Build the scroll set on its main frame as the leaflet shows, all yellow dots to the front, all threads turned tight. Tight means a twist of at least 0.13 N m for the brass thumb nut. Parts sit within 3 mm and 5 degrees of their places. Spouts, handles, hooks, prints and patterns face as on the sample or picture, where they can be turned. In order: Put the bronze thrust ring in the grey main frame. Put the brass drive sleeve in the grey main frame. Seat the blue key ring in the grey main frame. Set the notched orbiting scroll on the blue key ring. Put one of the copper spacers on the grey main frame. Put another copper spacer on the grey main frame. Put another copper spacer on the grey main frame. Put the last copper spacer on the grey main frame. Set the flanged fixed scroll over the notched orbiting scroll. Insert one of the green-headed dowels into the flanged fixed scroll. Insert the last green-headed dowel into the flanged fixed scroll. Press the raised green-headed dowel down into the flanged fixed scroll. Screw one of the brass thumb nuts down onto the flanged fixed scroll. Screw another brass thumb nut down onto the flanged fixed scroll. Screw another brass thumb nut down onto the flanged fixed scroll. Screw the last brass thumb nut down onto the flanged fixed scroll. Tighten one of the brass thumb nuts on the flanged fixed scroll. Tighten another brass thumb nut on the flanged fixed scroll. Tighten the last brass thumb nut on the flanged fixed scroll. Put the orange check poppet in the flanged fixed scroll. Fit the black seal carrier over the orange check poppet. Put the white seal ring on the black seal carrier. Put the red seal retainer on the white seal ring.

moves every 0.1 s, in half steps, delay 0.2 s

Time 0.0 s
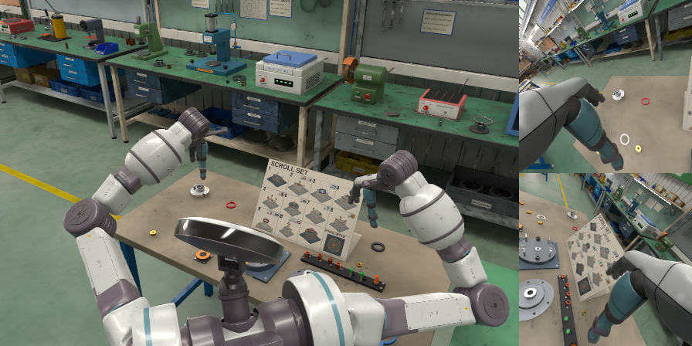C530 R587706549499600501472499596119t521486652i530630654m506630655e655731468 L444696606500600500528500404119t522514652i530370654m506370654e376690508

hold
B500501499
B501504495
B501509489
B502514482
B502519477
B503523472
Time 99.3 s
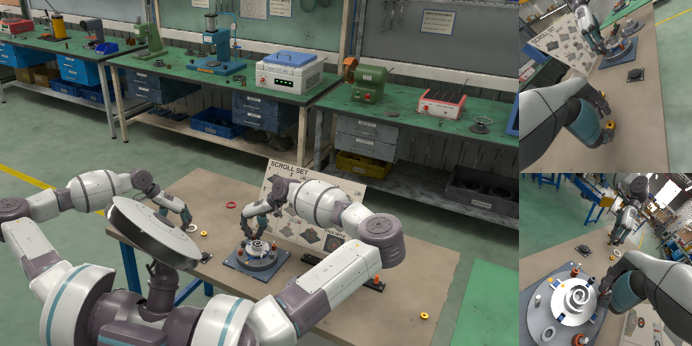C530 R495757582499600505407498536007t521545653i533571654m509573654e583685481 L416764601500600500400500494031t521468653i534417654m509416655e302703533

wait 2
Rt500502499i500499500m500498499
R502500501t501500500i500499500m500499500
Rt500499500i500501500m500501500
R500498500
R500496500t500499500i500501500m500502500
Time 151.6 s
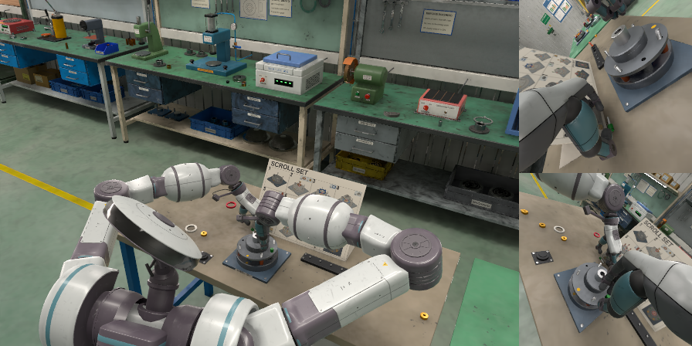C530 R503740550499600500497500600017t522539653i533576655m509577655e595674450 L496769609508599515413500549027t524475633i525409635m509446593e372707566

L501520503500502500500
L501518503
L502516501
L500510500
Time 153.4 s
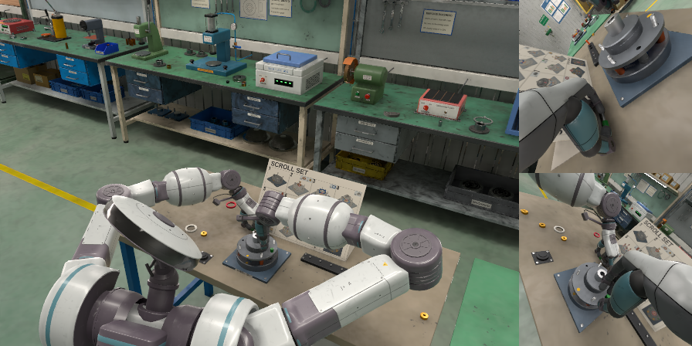C530 R503740550499600500497500600017t522539653i533576655m509577655e595674450 L497775609508599515414500550019t524470633i526416635m509446593e374711566

Lm500500496
L494500499m500500496
L490502496t500499500
L486502496
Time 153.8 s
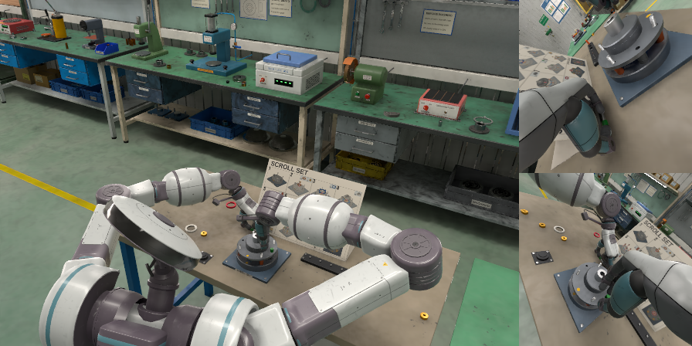C530 R503739550499600500498500600017t522539653i533576655m509577655e595674450 L496775609508599515414500550017t524468633i526416635m509446587e373711566

R500500500 L485502498e482496498
L482500498e482494498
L481500500e480496497
L477500503e480498497
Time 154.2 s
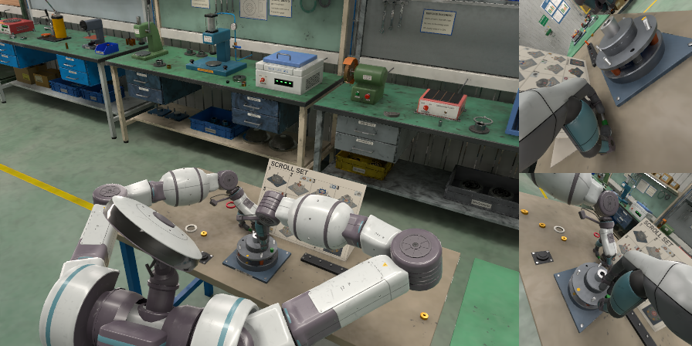C530 R503740549499600500498500600017t522539653i533576655m509577655e595674450 L493775609509599515414500550017t524468633i526416635m509446586e370711566

L476504504e479502496
L474502508e479502496
L474502508e483498497
L474502508
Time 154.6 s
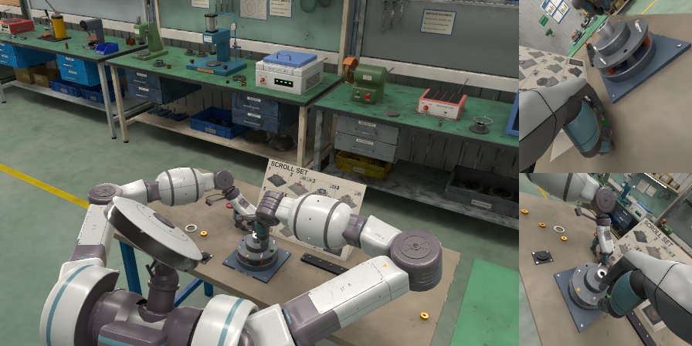C530 R503739550499600500497500600017t522539653i533576655m509577655e595674450 L489775609509599515414500550017t524468633i525417635m509446586e367710565

L475502506
L481502505t500499500i500503499
L485502505
hold
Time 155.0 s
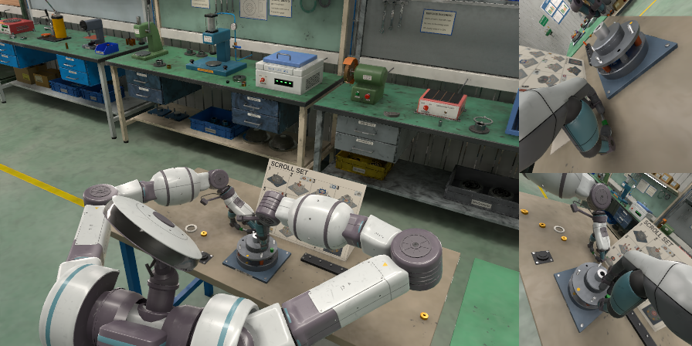C530 R503740549499600500497500600017t522539653i533576655m509577655e595674450 L484775610508599515414500550017t524468633i526417635m509446586e362711564

L496502502
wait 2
Li500502500
Lt500500499i500501500
Lt500501500i500499500
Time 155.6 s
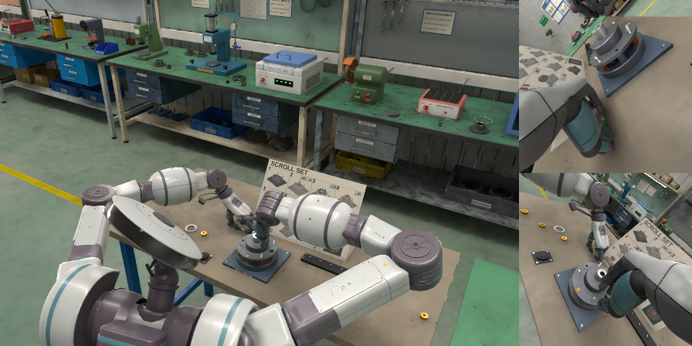C530 R503739549499600500498500600017t522539653i533576655m509577655e595674450 L483775611508599515414500550017t524468633i526417635m509446586e361711564

hold
Lt500502500i500498500
Lt500502500i500498500
Lt500505500i499493500
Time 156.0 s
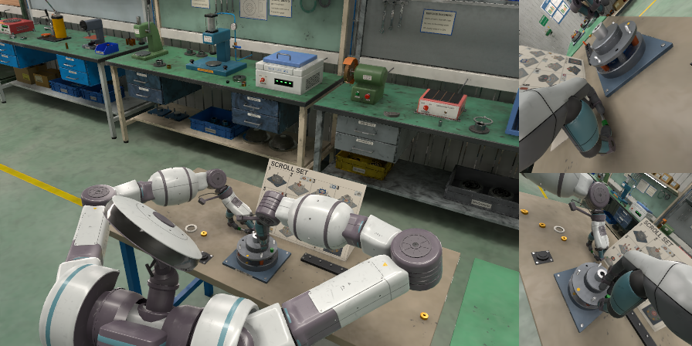C530 R503739550499600500497500600017t522539653i533576655m509577655e595674450 L483775611508599515414500550018t524469633i526416635m509446586e361711564

Li499492500m500500503
Li499492500m500500505
Li499495501m500500506
L500498500i499497501
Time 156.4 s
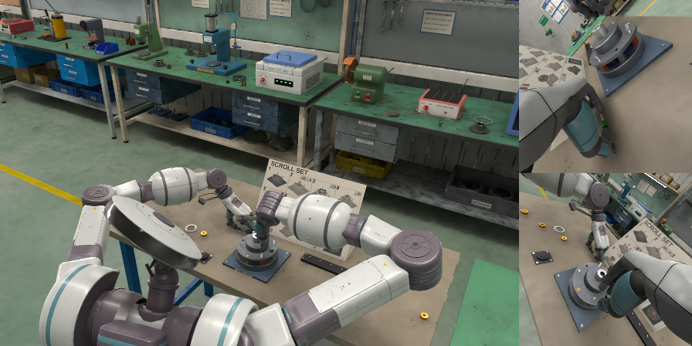C530 R503739550499600500497500600017t522539653i533576655m509577655e595674450 L483775611508599515414500550026t524474633i525410634m509446587e361711564

L500496500
L500490500m500500501
L500484500i500502500
L500478500i501503500
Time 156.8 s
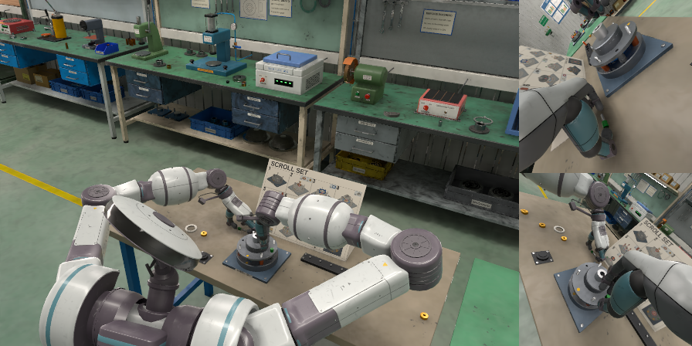C530 R503740550499600500498500600017t522539653i533576655m509577655e595674450 L483775611508599515414500550028t524474633i524406635m509446592e361711564

L500478500
L500482500i500502500
L500488500
L500492500
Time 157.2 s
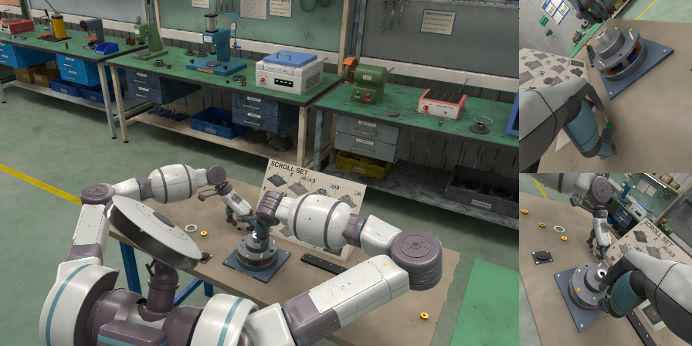C530 R503739550499600500497500600017t522539653i533576655m509577655e595674450 L483770611508599515414500551027t524474633i525409635m509446593e361709564

hold
hold
hold
L500496500498498499500t500498500i500502500e500490500
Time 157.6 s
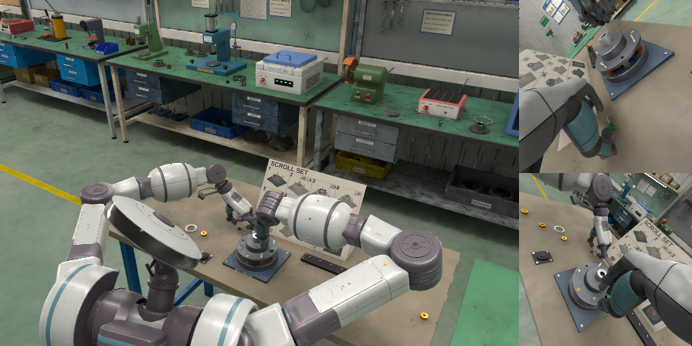C530 R503740550499600500498500600017t522539653i533576655m509577655e595674450 L483769611508599515414500550027t524474633i525409635m509446593e361709564

L500492500498494499500t500495500i501505500e494490499
L499488502498486496500t500491500i501505500e482494496
L497490501494476494500t500496500i501505500e477494495
L496492502491470492500t500498500i501505500
L494496501491466492500i501505500
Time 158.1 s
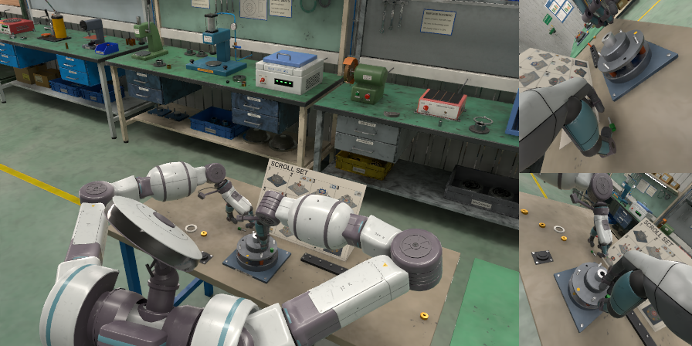C530 R503740549499600500498500600017t522539653i533576655m509577655e595674450 L483768611509599514411501546020t524470633i525414635m509446593e360707564

L494502501489464491500t500499500i500504500
L495498504489462491500t500497500i500502500
L496498502489462491500t500498500e470482491
L494498501491464492500t500497499i500504499m500500499
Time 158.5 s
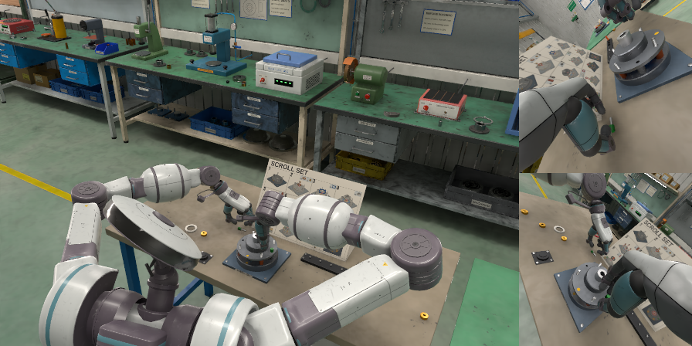C530 R503740550499600500497500600017t522539653i533576655m509577655e595674450 L482767611511599509403509521014t524467633i526420635m509446593e352706562

L494496501491464492500t499500500i499500500m500500501
L494498501490464494500t500500499i500501500m500500501
L496498502488464493500t500499500i500498500m500500501
L496498502487464494500e485460491
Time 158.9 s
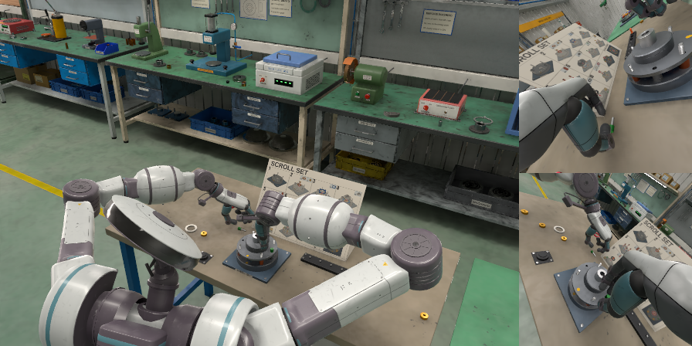C530 R503739549499600500497500600017t522539653i533576655m509577655e595674450 L481766611515599505401515494011t524465633i526421635m509446593e347701560

L494500501489462495500i500499500
L494496501489462495500
L496496502489464495500
L496498502486464496500
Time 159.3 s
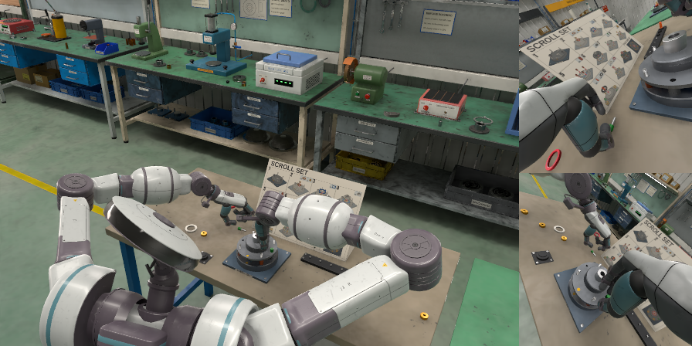C530 R503740550499600500498500600017t522539653i533576655m509577655e595674450 L480766612517599501406517471011t524464633i526420635m509446593e345695558

L496500502486464496500e508446491
L496500502488462497500
L496498502487462499500e508470495
L494500501487464499500e500500500
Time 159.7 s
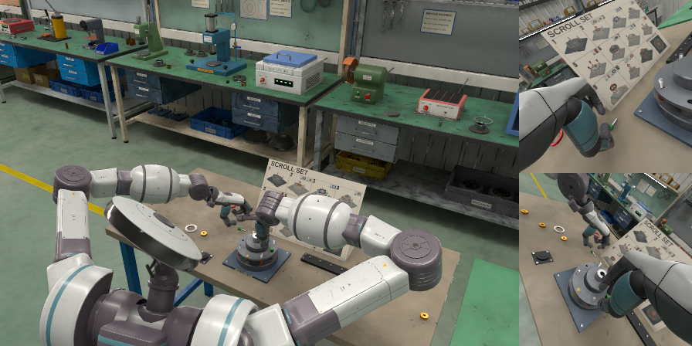C530 R503740550499600500498500600017t522539653i533576655m509577655e595674450 L479766612520598497417516446011t524464633i526420635m509446593e345686557

L493500503487464499500
L495500504487464499500
L496498502484462500500
L496500502484464500500
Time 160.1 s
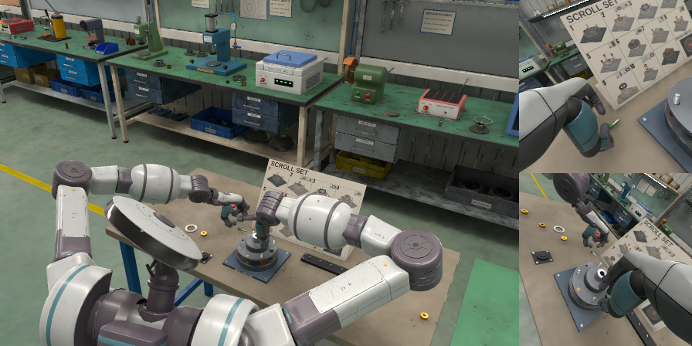C530 R503740550499600500497500600017t522539653i533576655m509577655e595674450 L478766613523597493437510423010t524464633i526420635m509446593e346682556

L497504501488468500500
L497510501490476501500
L499512502493484500500
L499512502
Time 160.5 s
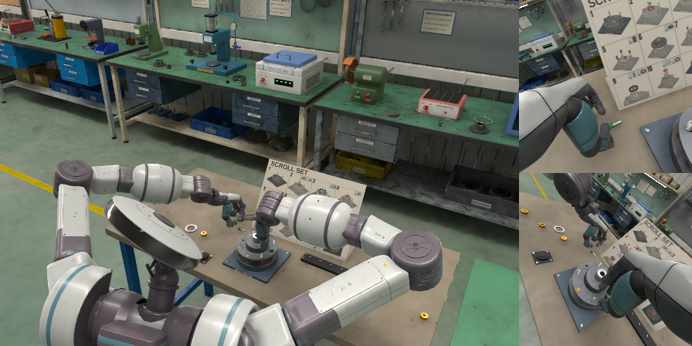C530 R503740549499600500498500600017t522539653i533576655m509577655e595674450 L478766613526596490455503411010t524464633i526420635m509446593e347682556

hold
hold
hold
L501504498500498500500
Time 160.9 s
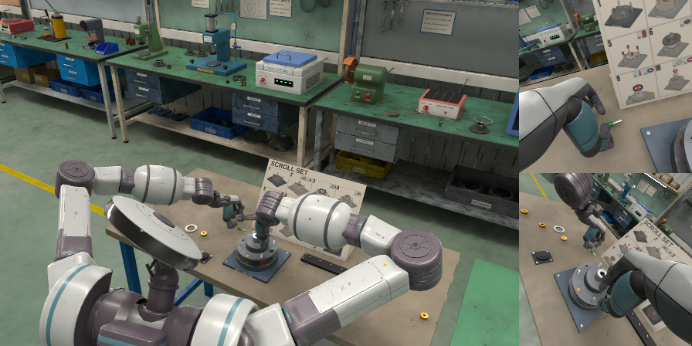C530 R503740550499600500497500600017t522539653i533576655m509577655e595674450 L477768613527596488461500408010t524464633i526420635m509446593e348683557

L501508498
L504512498e506498501
L504514498499500502500
L504518498
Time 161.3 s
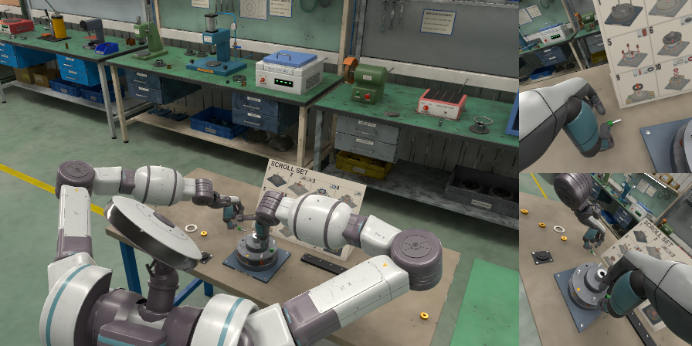C530 R503740550499600500498500600017t522539653i533576655m509577655e595674450 L478769613527596489462500407010t524464633i526420635m509446593e348683557

L504522498
L506522499
L506520499
L503514499
